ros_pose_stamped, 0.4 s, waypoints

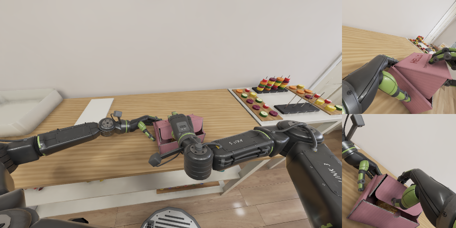R 414 43 131, 53 16 -83, 77 30 56, 46, tips 14 17 124, 24 77 126, 7 77 125, -10 41 61, -22 40 55. L 451 125 60, -15 -89 -42, -99 17 0, 96, tips 15 12 123, 21 -106 124, 4 -106 126, -13 -107 122, -28 -104 103. Base. Head 8 43. Camera 103 12 501, 72 10 -68, 14 -99 0
right_pose: {position: {x: 0.4138, y: 0.0432, z: 0.1309}, orientation: {x: 0.544, y: 0.787, z: 0.228, w: 0.181}}
right_gripper: {position: 0.0455}
right_thumb: {thumb_x: 0.0145, thumb_y: 0.0168, thumb_z: 0.1245}
right_index: {index_x: 0.0240, index_y: 0.0772, index_z: 0.1255}
right_middle: {middle_x: 0.0067, middle_y: 0.0774, middle_z: 0.1250}
right_ring: {ring_x: -0.0097, ring_y: 0.0412, ring_z: 0.0608}
right_little: {little_x: -0.0218, little_y: 0.0398, little_z: 0.0548}
left_pose: {position: {x: 0.4512, y: 0.1252, z: 0.0597}, orientation: {x: 0.543, y: -0.645, z: 0.346, w: 0.411}}
left_gripper: {position: 0.0960}
left_thumb: {thumb_x: 0.0148, thumb_y: 0.0119, thumb_z: 0.1229}
left_index: {index_x: 0.0212, index_y: -0.1058, index_z: 0.1242}
left_middle: {middle_x: 0.0038, middle_y: -0.1060, middle_z: 0.1255}
left_ring: {ring_x: -0.0126, ring_y: -0.1066, ring_z: 0.1218}
left_little: {little_x: -0.0280, little_y: -0.1035, little_z: 0.1027}
base: {forward: 0.0000, left: 0.0000, turn_left: 0.000}
head: {pan: 0.138, tilt: 0.751}

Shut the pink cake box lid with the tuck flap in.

right_pose: {position: {x: 0.4097, y: 0.0418, z: 0.1143}, orientation: {x: 0.559, y: 0.745, z: 0.273, w: 0.241}}
right_gripper: {position: 0.0440}
right_thumb: {thumb_x: 0.0148, thumb_y: 0.0176, thumb_z: 0.1245}
right_index: {index_x: 0.0239, index_y: 0.0768, index_z: 0.1255}
right_middle: {middle_x: 0.0066, middle_y: 0.0771, middle_z: 0.1250}
right_ring: {ring_x: -0.0098, ring_y: 0.0412, ring_z: 0.0609}
right_little: {little_x: -0.0216, little_y: 0.0397, little_z: 0.0550}
left_pose: {position: {x: 0.4515, y: 0.1255, z: 0.0596}, orientation: {x: 0.541, y: -0.648, z: 0.345, w: 0.411}}
left_gripper: {position: 0.0955}
left_thumb: {thumb_x: 0.0148, thumb_y: 0.0122, thumb_z: 0.1235}
left_index: {index_x: 0.0211, index_y: -0.1055, index_z: 0.1241}
left_middle: {middle_x: 0.0038, middle_y: -0.1062, middle_z: 0.1255}
left_ring: {ring_x: -0.0126, ring_y: -0.1069, ring_z: 0.1219}
left_little: {little_x: -0.0285, little_y: -0.1047, little_z: 0.1017}
base: {forward: 0.0001, left: 0.0001, turn_left: 0.000}
head: {pan: 0.137, tilt: 0.750}
